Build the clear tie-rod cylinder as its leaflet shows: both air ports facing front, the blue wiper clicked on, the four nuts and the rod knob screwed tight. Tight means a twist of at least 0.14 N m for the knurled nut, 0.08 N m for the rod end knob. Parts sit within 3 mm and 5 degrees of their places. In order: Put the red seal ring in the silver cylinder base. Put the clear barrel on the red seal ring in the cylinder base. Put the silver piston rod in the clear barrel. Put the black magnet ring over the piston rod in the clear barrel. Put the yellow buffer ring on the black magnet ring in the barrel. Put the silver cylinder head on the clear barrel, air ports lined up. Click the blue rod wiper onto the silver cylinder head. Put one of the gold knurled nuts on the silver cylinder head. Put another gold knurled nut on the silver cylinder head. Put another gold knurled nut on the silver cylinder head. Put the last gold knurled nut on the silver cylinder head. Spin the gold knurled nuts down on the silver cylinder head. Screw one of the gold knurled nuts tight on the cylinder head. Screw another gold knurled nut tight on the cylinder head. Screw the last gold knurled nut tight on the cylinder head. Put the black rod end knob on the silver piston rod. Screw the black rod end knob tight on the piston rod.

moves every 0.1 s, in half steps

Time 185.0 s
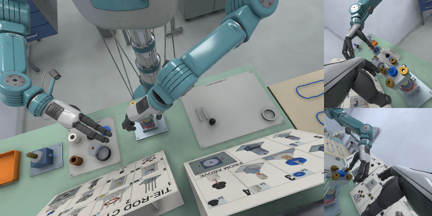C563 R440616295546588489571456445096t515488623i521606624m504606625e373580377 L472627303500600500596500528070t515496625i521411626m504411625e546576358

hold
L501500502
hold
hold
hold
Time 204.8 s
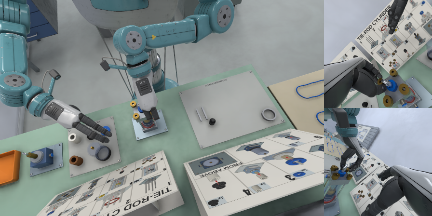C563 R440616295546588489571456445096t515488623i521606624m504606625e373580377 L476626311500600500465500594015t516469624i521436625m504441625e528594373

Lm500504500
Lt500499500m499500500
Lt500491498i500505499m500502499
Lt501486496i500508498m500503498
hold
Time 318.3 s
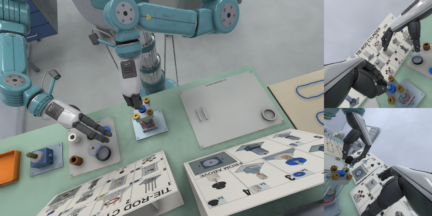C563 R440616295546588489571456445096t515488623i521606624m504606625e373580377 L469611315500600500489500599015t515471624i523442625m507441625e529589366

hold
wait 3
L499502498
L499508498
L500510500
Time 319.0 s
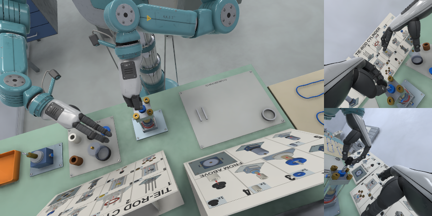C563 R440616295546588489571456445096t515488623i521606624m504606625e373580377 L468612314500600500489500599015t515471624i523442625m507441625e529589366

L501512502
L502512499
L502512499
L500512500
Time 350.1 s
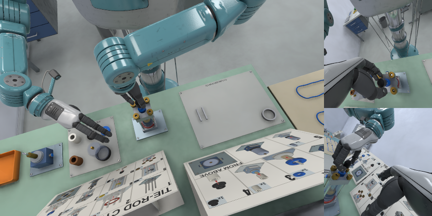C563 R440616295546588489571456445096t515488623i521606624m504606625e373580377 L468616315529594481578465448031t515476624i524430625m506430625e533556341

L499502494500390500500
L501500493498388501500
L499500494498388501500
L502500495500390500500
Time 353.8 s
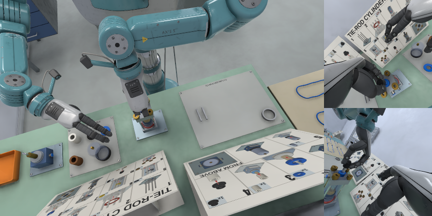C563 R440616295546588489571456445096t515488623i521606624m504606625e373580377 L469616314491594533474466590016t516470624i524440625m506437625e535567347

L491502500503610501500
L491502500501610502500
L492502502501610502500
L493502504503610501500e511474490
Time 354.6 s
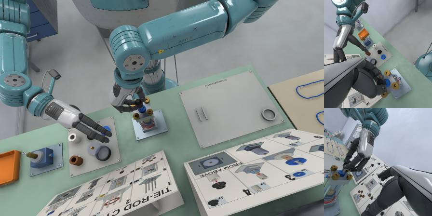C563 R440616295546588489571456445096t515488623i521606624m504606625e373580377 L468617314533594508591466525016t517470624i524440625m506438625e539558343

L499502507502612499500
L501502506502612499500
L503502505502612499500
L504502504501610497500
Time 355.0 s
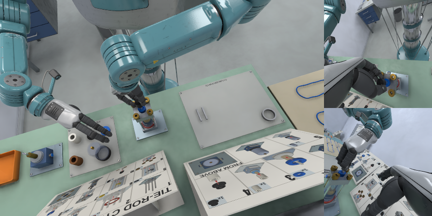C563 R440616295546588489571456445096t515488623i521606624m504606625e373580377 L468617315529594482581466452016t517470624i525440625m506438625e534557341

L504502504501610497500
L505502502499612498500e466482486
L507502501499612498500
L506502499499598498500
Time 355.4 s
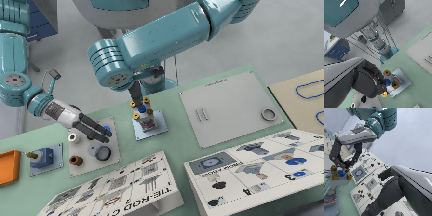C563 R440616295546588489571456445096t515488623i521606624m504606625e373580377 L468617315507594467523466409016t517470624i525440625m506437625e529554339

L504502498501578497500
L502502499498552496500
hold
hold
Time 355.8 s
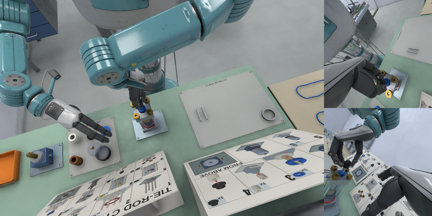C563 R440616295546588489571456445096t515488623i521606624m504606625e373580377 L468617315494594467486466407016t517470624i525440625m506437625e526552338

L500500500500500500500t498475491
hold
hold
hold
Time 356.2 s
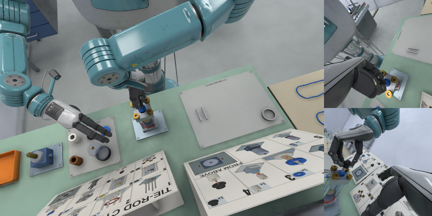C563 R440616295546588489571456445096t515488623i521606624m504606625e373580377 L468617315494594468486467407016t516470624i525440625m506437625e526553338

hold
Lt499486496i498505498m500507497
Lt500499500i500501500m500501500
Lt500501500i500499500m500499500
Lt500501500i500499500m500498500
Lt500501500i500498500m500497500
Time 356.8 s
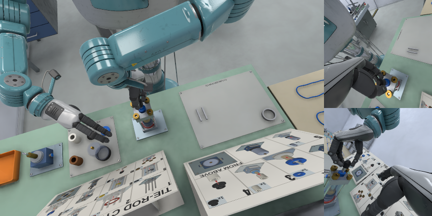C563 R440616295546588489571456445096t515488623i521606624m504606625e373580377 L468617315494594467486467407020t516472625i525438625m506436625e526553338

Lt500502500i500497500m500497500
Lt499506500i500493500m500495500
Lt499505500i499492500
Lt499503500i499495500m500497500
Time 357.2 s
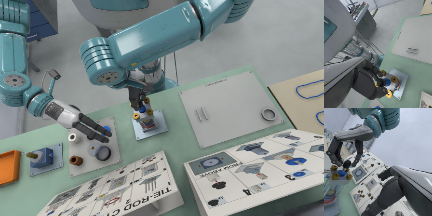C563 R440616295546588489571456445096t515488623i521606624m504606625e373580377 L468617315494594467486466407031t516477625i525431625m506431625e526553338

hold
L500500500499490498500t500499500
L497502499499466498500
L495502498499440498500
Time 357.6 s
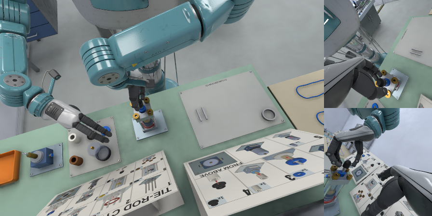C563 R440616295546588489571456445096t515488623i521606624m504606625e373580377 L468617315500594466501466406031t515476625i524430625m506430625e526553338

L495500498500414500500
L495500498500398500500
L495500498500392500500e529508508
L494500496500390500500
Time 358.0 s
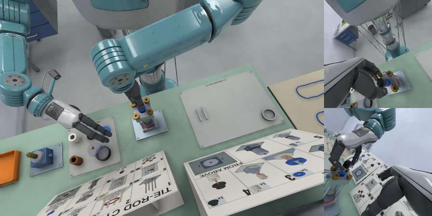C563 R440616295546588489571456445096t515488623i521606624m504606625e373580377 L468617315523594475563465430031t515476625i524430625m506430625e530556340

L496498493500390500500
L496500493500390500500
L499500494498392501500
L499500494498392501500
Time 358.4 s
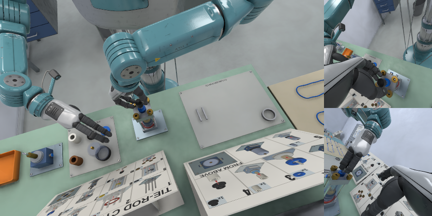C563 R440616295546588489571456445096t515488623i521606624m504606625e373580377 L468617314535594498594465495031t515476625i524430625m506430625e536558342

L499500494500390500500
L502500495500390500500e518506509
L504500496500390500500
L504498496498400501500
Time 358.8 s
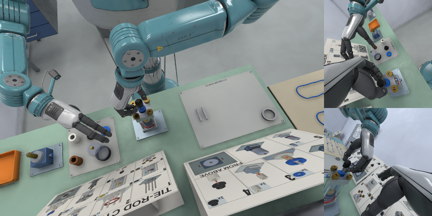C563 R440616295546588489571456445096t515488623i521606624m504606625e373580377 L468617314526594523570465563031t515476625i524430625m506430625e540560344

L503498496498418501500
L501500497500444500500
L500500500500472500500
L500500500
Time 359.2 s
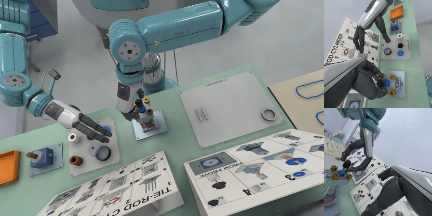C563 R440616295546588489571456445096t515488623i521606624m504606625e373580377 L468616314517594530545466583031t515476625i524430625m506430625e540562345

hold
hold
Lt500497500i500501500m500502500
Lt500494500i500504500m500505500
Lm500505500
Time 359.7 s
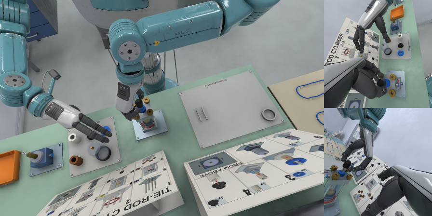C563 R440616295546588489571456445096t515488623i521606624m504606625e373580377 L468616314517594530545466582026t516473625i524432625m506433625e540562345

Lt499500500i500504500m500505500
Li500504501m500505500
Li500504501m500505500
Li500505500m500503500
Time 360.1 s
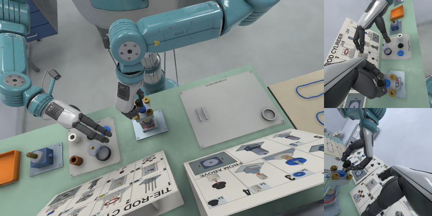C563 R440616295546588489571456445096t515488623i521606624m504606625e373580377 L468616314517594530545466582022t515475625i524437626m506438626e540562345

Li500507499m500500499
Li500507499
Li500506500
Lt501493498i499501499m500503499
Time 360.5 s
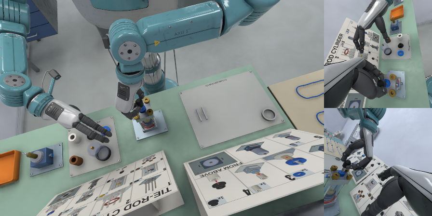C563 R440616295546588489571456445096t515488623i521606624m504606625e373580377 L468616314517594530545466582020t515475625i525442626m506438625e540562345

Lt502482496i498505498m500507498
Lt503473491i497510495m499511495
Lt503474491i497512495m499512495
Lt502478493i498511496m499511496
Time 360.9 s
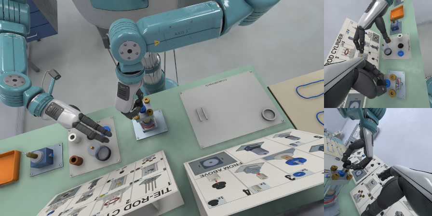C563 R440616295546588489571456445096t515488623i521606624m504606625e373580377 L468616314517594529545466583016t515471624i523442625m506439625e540562345

Li498510496
hold
hold
L503502501
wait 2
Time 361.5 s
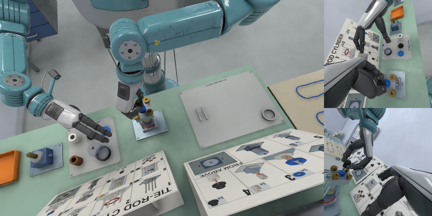C563 R440616295546588489571456445096t515488623i521606624m504606625e373580377 L468616314517594529545466583016t515472624i523442625m505439625e540562345

Lt502474490i498512495m500513494
L503506501t502471489i498513495m500514493
L503510501t502470488i498514495m500515493
L503512501
L501514502502502499500
L502514504504514498500
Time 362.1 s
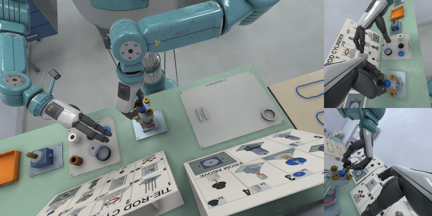C563 R440616295546588489571456445096t515488623i521606624m504606625e373580377 L468617314516594528546467583015t515472624i524443625m506440624e540562346

L502514504504530498500
L502514504504540498500
L502514504502542499500
L502514504502542499500
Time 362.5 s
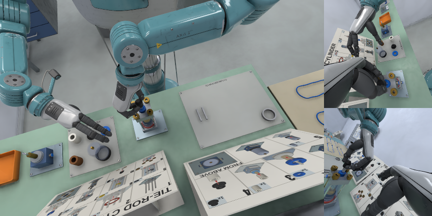C563 R440616295546588489571456445096t515488623i521606624m504606625e373580377 L468617314523594524564467569016t517473624i524443625m506441624e540561345

L503514505504542498500
L503514505504542498500
L503514505502542499500t498469488i497512495m500512495
L503514505502544499500
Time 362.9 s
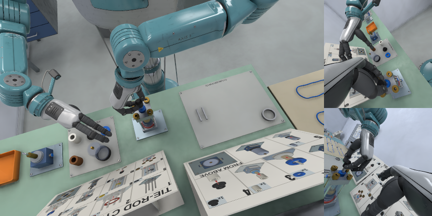C563 R440616295546588489571456445096t515488623i521606624m504606625e373580377 L468617314529594516581467548016t517473624i524443625m506441624e540560344

L503516505504544498500
L502516504504542498500
L504514503502542499500
L504514504501542497500
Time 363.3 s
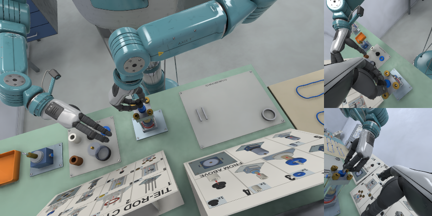C563 R440616295546588489571456445096t515488623i521606624m504606625e373580377 L467617314532594507592467522016t517473624i524443625m506441624e539559344

L504514504501542497500
L506514504503542496500
L505514502504544498500t497468487i498511495
L505514502504544498500
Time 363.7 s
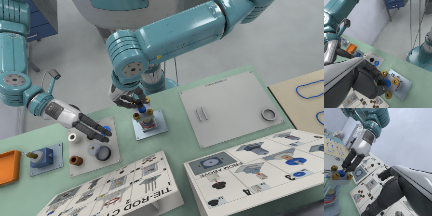C563 R439616295546588489571456445096t515488623i521606624m504606625e373580377 L467617315533594497594467494016t517473624i524443625m506441624e537558343

L505514502501542497500
L505516502501542497500
L505514502501542497500
L505514502501542497500t502468487i497512495
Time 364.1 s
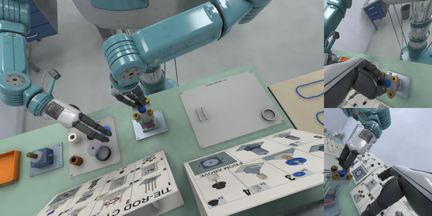C563 R440616295546588489571456445096t515488623i521606624m504606625e373580377 L467617315531594488588467467016t516473624i524444624m507441624e536558342

L506514499501542497500
L506514499501544497500
L506514499500544496500
L504514500500542496500t498469489
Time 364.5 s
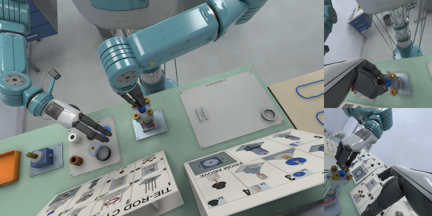C563 R439616295546588489571456445096t515488623i521606624m504606625e373580377 L467617315526594479575467443015t521472624i524442624m507441624e533557341

L506514499501542497500
L507514501501542497500
L506514499501542497500t496469488
L506514499501544497500
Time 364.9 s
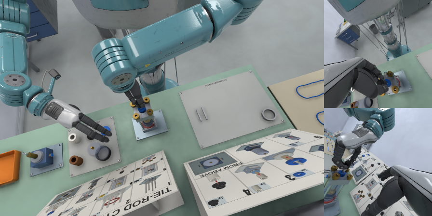C563 R440616295546588489571456445096t515488623i521606624m504606625e373580377 L467617315519594473555467423015t521473624i524443624m507442624e531556340

L508514498499544498500
L505514497499542498500t495469488
L505514497499542498500
L505514497499542498500
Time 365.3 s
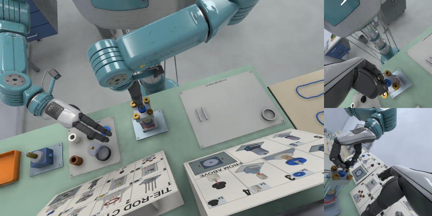C563 R440616295546588489571456445096t515488623i521606624m504606625e373580377 L468617316510594468530467411015t520473624i524443624m507441624e529556340

L504514496499540498500
L504514496498528496500
Lt499468488
L502512495
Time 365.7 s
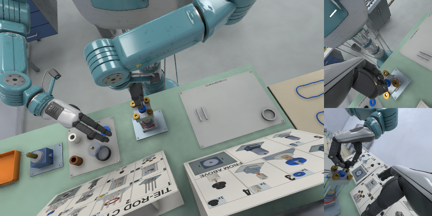C563 R440616295546588489571456445096t515488623i521606624m504606625e373580377 L468617316504594467512466407015t520473624i524443624m506441624e527555339

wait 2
L502514495
L502516495
L502518495
hold
L502520495
hold
L502518495499508498500
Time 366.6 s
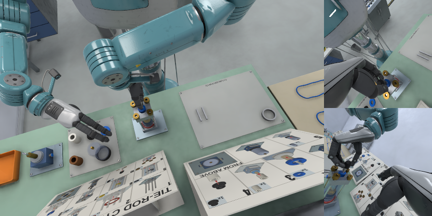C563 R440616295546588489571456445096t515488623i521606624m504606625e373580377 L468617316504594467512466407015t520473624i524443624m506442624e527555339

L504518494499524498500
L504520494499536498500
L505520493499542498500
L505518493499542498500
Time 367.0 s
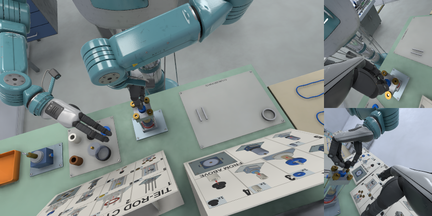C563 R440616295546588489571456445096t515488623i521606624m504606625e373580377 L468617316497594467492466406015t524472624i524442624m506443624e526555339

L505518493499542498500
L504518491499542498500
L504518491500542500500
L504520491500542500500
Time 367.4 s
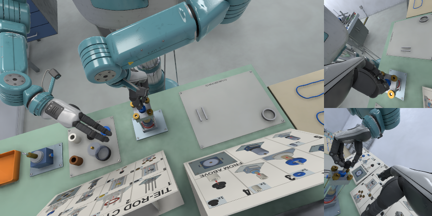C563 R440616295546588489571456445096t515488623i521606624m504606625e373580377 L468617316487594469465467412014t525472624i524442624m506444623e525554338

L504518491499544498500
L504518491497544499500
L504518491497542499500
L503518492499534498500
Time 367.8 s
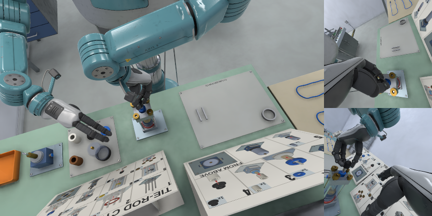C563 R440616295546588489571456445096t515488623i521606624m504606625e373580377 L469618316478594474441466426012t528470624i525442625m506444623e525552338

L500518491499520498500
L500518491
hold
hold
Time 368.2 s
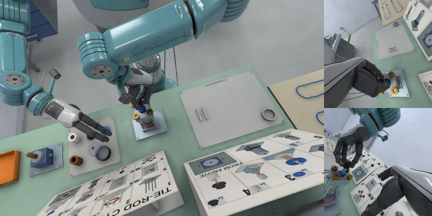C563 R440616295546588489571456445096t515488623i521606624m504606625e373580377 L469618316477594476435467432012t528470623i525441625m506445623e524552338

L500502496500500500500
hold
hold
Lt493472489m500510494
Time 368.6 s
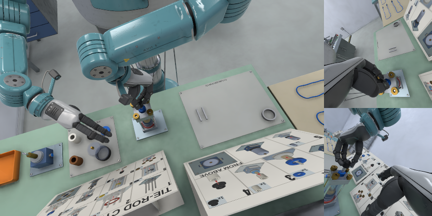C563 R440616295546588489571456445096t515488623i521606624m504606625e373580377 L469617316477595477435468431012t527470624i525441625m506443624e525552337

L500500500500500500500
hold
hold
hold
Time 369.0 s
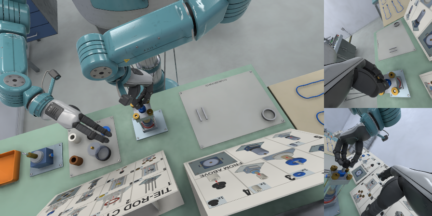C563 R440616295546588489571456445096t515488623i521606624m504606625e373580377 L469617316477595478435468431013t526470624i525441625m506442624e525552338

hold
Lt497484495i498508497m500507497
Lt500498500i500501500m500501500
Lt500501500i500499500m500499500
Lt500501500i500499500m500498500
Lt499501500i500498500m500497500
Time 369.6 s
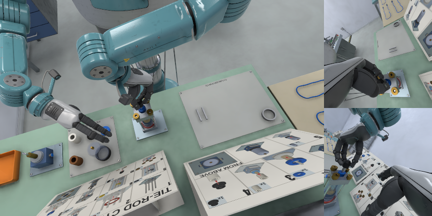C563 R440616295546588489571456445096t515488623i521606624m504606625e373580377 L469617316477595477435468431017t527472624i525439625m506441624e525552338

Lt500502500i500497500m500497500
Lt495508500i500490500m500490501
Lt492513500i499485500m500485501
Lt491516500i499483500m500481501
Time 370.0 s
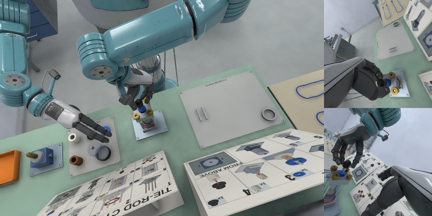C563 R440616295546588489571456445096t515488623i521606624m504606625e373580377 L469617316477595477435468431038t521481624i525427625m506429625e525552338

Lt494513500i499486500m500484500
Lt496507500
hold
hold
Lt499500500
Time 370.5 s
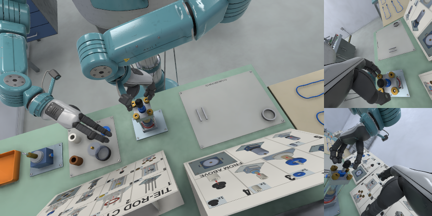C563 R440616295546588489571456445096t515488623i521606624m504606625e373580377 L469617316477595477435468431059t516491624i524416625m506416625e525552338

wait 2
L500496500497500499500
L499490498
L501470497497500499500
L501438497500496500500
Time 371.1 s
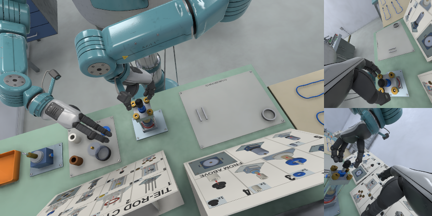C563 R440616295546588489571456445096t515488623i521606624m504606625e373580377 L469614316477594476435467432059t515491624i524416625m506416625e525551337

L504428503504484498500e507452487
L511444513508464494500e506458490
L518466518513450491500e510482497
L521482519515444490500e512498501
